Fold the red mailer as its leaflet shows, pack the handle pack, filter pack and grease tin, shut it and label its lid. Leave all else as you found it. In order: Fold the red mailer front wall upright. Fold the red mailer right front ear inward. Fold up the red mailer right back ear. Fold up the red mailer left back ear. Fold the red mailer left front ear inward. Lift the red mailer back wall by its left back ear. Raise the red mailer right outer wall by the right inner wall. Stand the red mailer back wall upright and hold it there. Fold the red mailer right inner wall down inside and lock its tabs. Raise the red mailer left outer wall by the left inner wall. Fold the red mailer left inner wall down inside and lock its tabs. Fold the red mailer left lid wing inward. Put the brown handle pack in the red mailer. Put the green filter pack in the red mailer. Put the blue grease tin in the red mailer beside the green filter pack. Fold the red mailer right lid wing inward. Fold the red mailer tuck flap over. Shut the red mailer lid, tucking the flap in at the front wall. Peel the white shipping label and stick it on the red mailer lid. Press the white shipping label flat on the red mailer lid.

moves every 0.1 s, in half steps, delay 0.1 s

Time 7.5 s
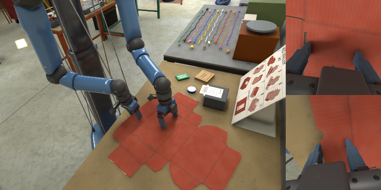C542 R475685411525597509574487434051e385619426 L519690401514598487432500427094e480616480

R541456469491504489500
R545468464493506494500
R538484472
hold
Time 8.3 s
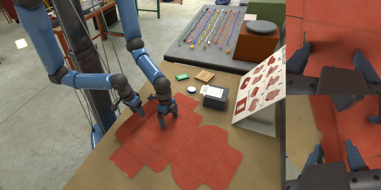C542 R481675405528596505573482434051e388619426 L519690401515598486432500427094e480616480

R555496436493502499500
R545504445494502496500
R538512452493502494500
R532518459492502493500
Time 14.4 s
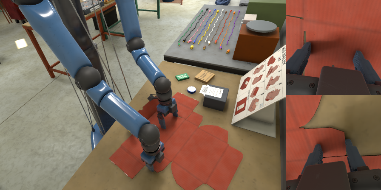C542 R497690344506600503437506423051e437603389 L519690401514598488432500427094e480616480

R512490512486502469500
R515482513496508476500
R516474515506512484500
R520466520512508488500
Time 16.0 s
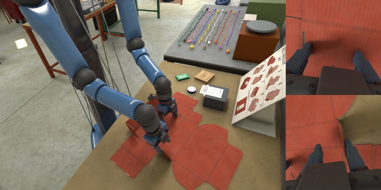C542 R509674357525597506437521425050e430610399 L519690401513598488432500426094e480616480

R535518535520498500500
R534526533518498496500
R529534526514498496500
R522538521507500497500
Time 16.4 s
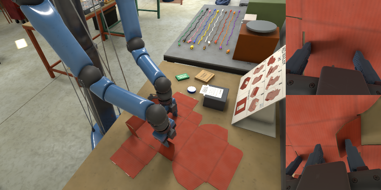C542 R516677365524595520439531427050e437605396 L519690401513598488432500426094e480616480

R517536512
R510526507
R499494492
R484468483497500503500
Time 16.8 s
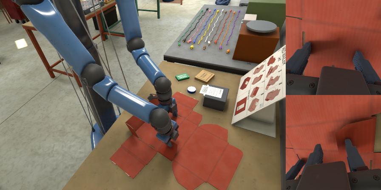C542 R520684369526594522440534428050e441603395 L519690401513598488432500426094e480616480

R463474490490500507500
R443492506484500507500
R434500514482502508500
R439502516482502508520 L501526506
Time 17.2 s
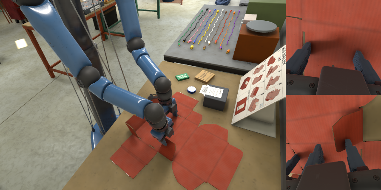C542 R512678368523596516439527426049e432609401 L519690401513598488432500426094e480616480

R465512520484502507500 L518500511502502505500
R494522525487502506500 L543472518505502511460
R507524530489500505500 L571466516503502512460
R506522532489500505500 L589482522503500512460
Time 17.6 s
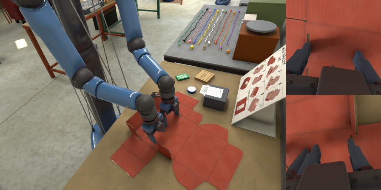C542 R503681373518598503436514424067e423615409 L523687403509599490432499427094e482616479

R502520534489500505500 L593496526503500512500
R502520534488502503500 L592496524505500511500
R503522531488502503500 L591498523505500511472
R503522527488500503500 L586500521504498509500
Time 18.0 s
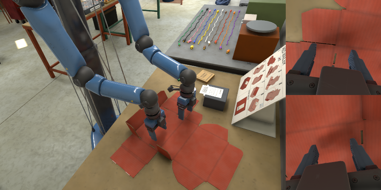C542 R504685380515599494436505424069e422615413 L543685409499600492432494427064e494612474

R503514516 L554500513502498505500
hold
hold
hold
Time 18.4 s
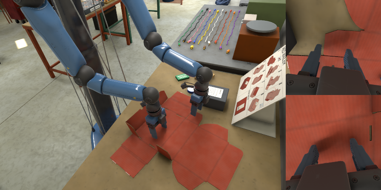C542 R505688384514598489436500424069e422615415 L556685412494600494433492426051e503607469

hold
hold
hold
hold
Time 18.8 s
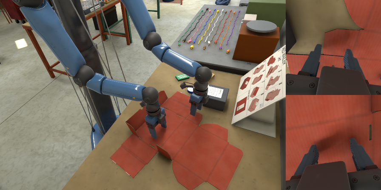C542 R505688384514598489436501424069e422615415 L555685412495600494433492426051e503607469

hold
R498498501
R496496502
L500500500
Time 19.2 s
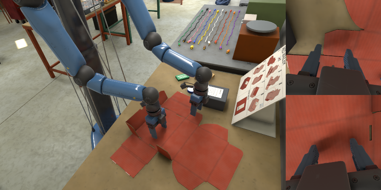C542 R505688384514598489436501424069e422615415 L555685411495600494433492426051e503607469

hold
R501500502
hold
R500502500 L501504502
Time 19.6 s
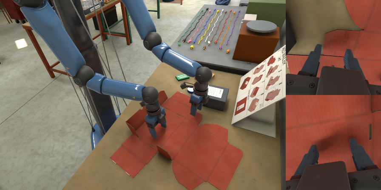C542 R505688384514598489436501424069e422616415 L555685411495600494433492426051e503607469

R499510503 L502520504
R500516504 L502532504
R502518504 L500528500
R503516501500502500500 L497518497
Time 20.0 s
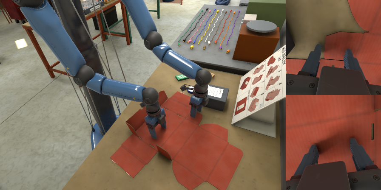C542 R505690385514598489435500424070e422615415 L556690412495600494433492426051e504606469

R498522501 L491510491
R498524501 L488506483
R498526501 L489506485
L492502486497502499500
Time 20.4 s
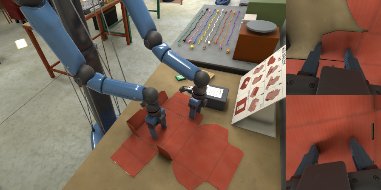C542 R505690385514598488435500424070e423615415 L554690411496600495433494426052e505605467

L490498487490504493500
L490492487482504489500
L488490488476500485500
L487488486474496486500
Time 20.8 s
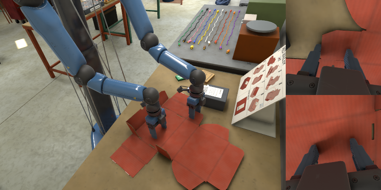C542 R505690385513598489435500424070e423615415 L554689410505599487432494427052e500609472

L486482484478490495500
L485472481485488507500
L478464475486494513500
L473462468488498517500
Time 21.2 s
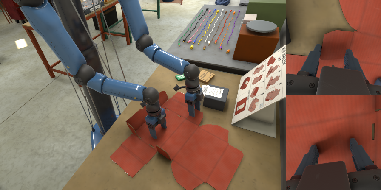C542 R505690385513598489435500424068e423615415 L553683409511596475437488424052e492614479

L467468465494502516500
L466478463500506515500
L475498474
hold
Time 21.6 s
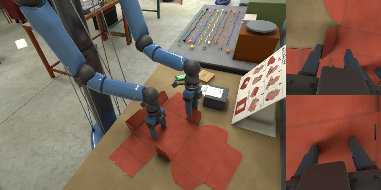C542 R504690385513598489435500424069e423615415 L547675403503596473436481426051e493613478

hold
L503502497
hold
hold
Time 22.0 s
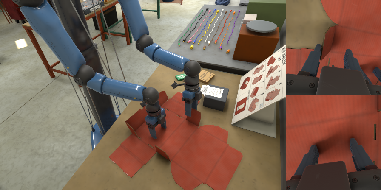C542 R504690385513599489435500424069e423615415 L547676402502596472436479426051e493613477

L506504495
L509504496
hold
hold
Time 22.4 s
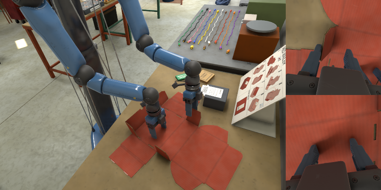C542 R504690385513599489435500424069e423615415 L547676402501596472436479426051e493613477

hold
L486496473504506505500
L469490450509510509500
L465496446507508515500
L468506453501504517500
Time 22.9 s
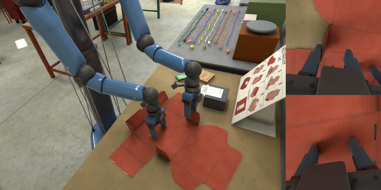C542 R504690385513598489435500424069e423615415 L544674397497597475434479427051e495611472

L470516459496504520500
L472526462493502519500
L477534469495500513500
L482538475496500506500
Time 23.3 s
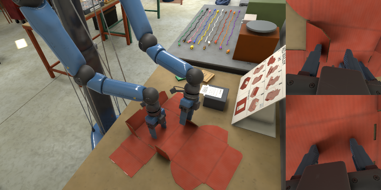C542 R504690385513599489435500424069e423615415 L536677388484595473436469430051e498607466

L490536483
L496528491
L508496503
L515466519504500498500
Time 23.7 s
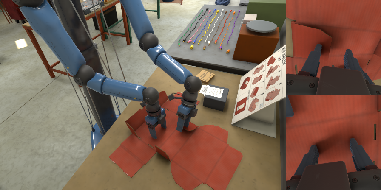C542 R505690385513599489435500424069e423615415 L533684384482594472436467430051e499605462

L507468550503500492500
L491484577502498486500
L490496590503498481500
L500500592503498481460
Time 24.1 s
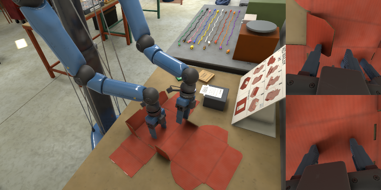C542 R505690385513599489435500424069e423615415 L533677395488595473435472430051e492612473

L515506592503498483460
L529512588503496483460
L534516586503496481500
L530516587503498481460
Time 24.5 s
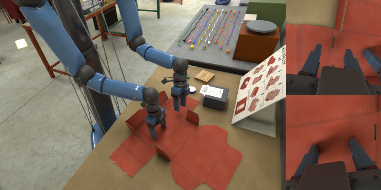C542 R505690385513599489435500424069e423615415 L535678415502597474433482428048e481618490

L513518588503498481467
L496520588504498480500
L479522584504498480500
L465522579503496483500
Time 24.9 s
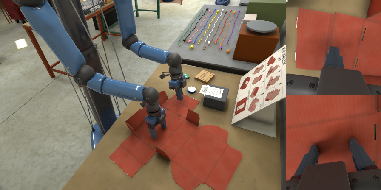C542 R505690385513599489435500424069e423615415 L537681435517596476432493427000e469619503

L451516572501498488500
L441512564
L434512549
L432516529
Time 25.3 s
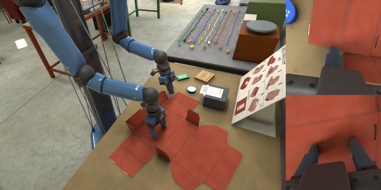C542 R505690385513599489435500424069e423615415 L526684452525594477433500426000e453616517

L442524482
L459528444
L481520454
L496508482
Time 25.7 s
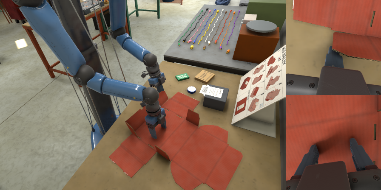C542 R505690385513598489435500424069e423615415 L513688450526594477433500426000e453614526

hold
hold
hold
hold
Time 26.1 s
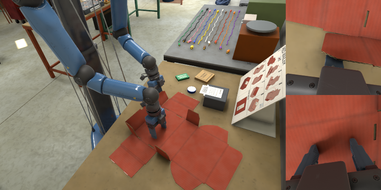C542 R505690385513599489435500424069e423615415 L512689448525594477433500426000e454615526

L539486476
L570470451
L563468435
L539472425
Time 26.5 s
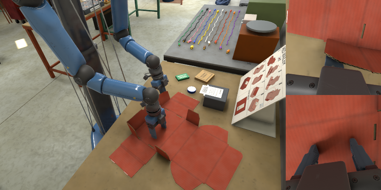C542 R505690385513598489435500424069e423615415 L519686444525594477433500426000e457617519

L507476418
L481482419
L466490434
L459496453
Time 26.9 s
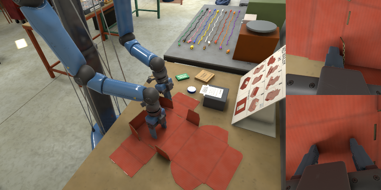C542 R505690385513599489435500424069e423615415 L521680427525594477433500426000e466619509

L452504467
L451512478
L453516488
L467516495
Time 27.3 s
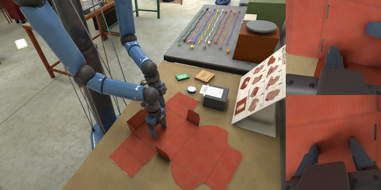C542 R505690385513598489435500424069e423615415 L511680419526594477433500426000e468619507

L516504493501500502500
L566490486503500503500
L584484482506508504500
L578480483508518503540
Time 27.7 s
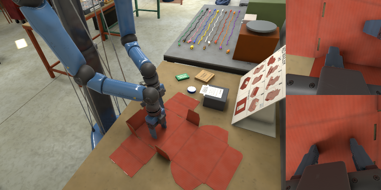C542 R505690385513598489435500424069e423615415 L513680418525594478433501426000e469619504

L559476484511534500540
L544476487511548495540
L539476485513552494540
L536474484513554494540
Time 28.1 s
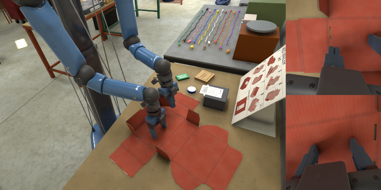C542 R505690385513599489435500424069e423615415 L526675415520596479417505445008e474619496

L536472482514554496540
L535474480514554496540
L535476475513554494540
L535478475513554494529
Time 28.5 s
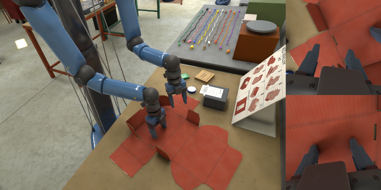C542 R505690385513598489435500424069e423615415 L533669412515597481402512484065e480618488

L534484474514554496500
L534490474514554496500
L538498472513554494500
L540506471513554494500
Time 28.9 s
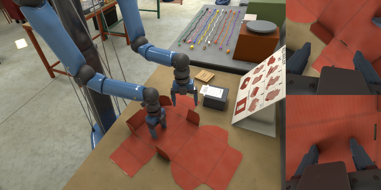C542 R505690385513598489435500424069e423615415 L540664406512598485405516526094e487615479

L540510471514554496500
L538510472512550497500
L525506482507530497500
hold
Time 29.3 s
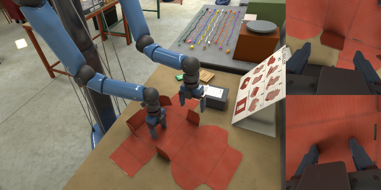C542 R505690385513599489435500424069e423615415 L548666401510599490424514563094e495610470

hold
hold
hold
L503532497
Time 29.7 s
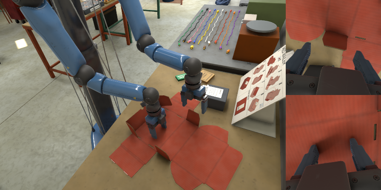C542 R505690385513598489435500424069e423615415 L549666400511599491426514566094e495610469

L501560497
L499568498
L499560498
L496538502
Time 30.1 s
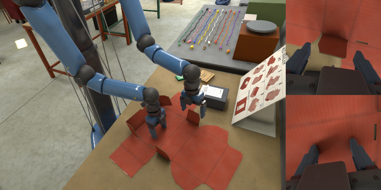C542 R505690385513598489435500424069e423615415 L548676400511599491426514566094e495609469

L492510506501502502500
L482480515506502508500
L475460522513500514500
L467458530516500517500
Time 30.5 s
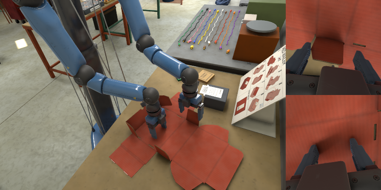C542 R505690385513599489435500424069e423615415 L546678402508599492426511567094e494610470

L460468538517500519500
L455480542516500517500
L452492546515500518500
L452504546514500516500
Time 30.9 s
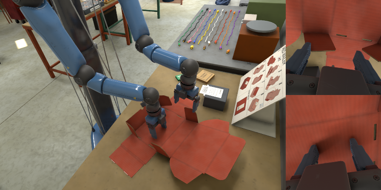C542 R505690385513599489435500424069e423615415 L538668409499600502426498567094e492611472

L456514544513500514500
L462522537513500514500
L467528530512500512500
L476530524
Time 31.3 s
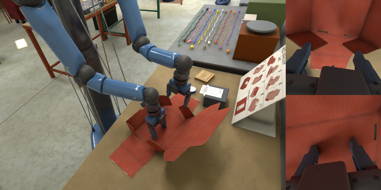C542 R505690385513598488435500424069e423615415 L529666417492599507426489567094e488614477

L482532519509498509500
L491532513505498506500
R498518501503498501480 L500530504501500502500
R490486502503498503500 L506530495497500497500
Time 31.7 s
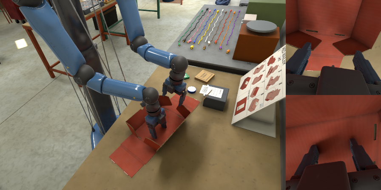C542 R505690385514598488435500424069e423615415 L525668421491599509426487566093e485616481

R480444505506498504500 L509530487495500494500
R483412501 L508526483492500493500
R478408499505500502500 L503530481492500493500
R465418485506500504500 L494534483496500495500
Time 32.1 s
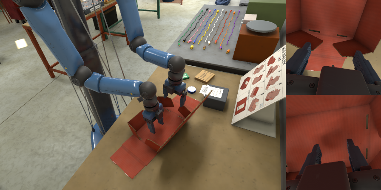C542 R501679386513599491435501424050e418617416 L527669419499600502426498567093e483617483

R452432462507500506500 L490536487
R439462438509500505500 L491538495
R430488417508500503500
R424500409506500504500 L497538503
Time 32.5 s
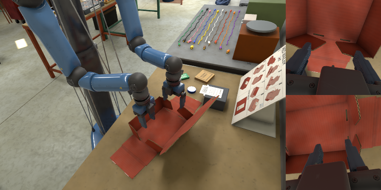C542 R490664379511599496435504424049e413617415 L526669415502600499426502567093e482616483

R424504409506498504500
R428518414507498506500
R435534419505500506500
R445552432504500505500
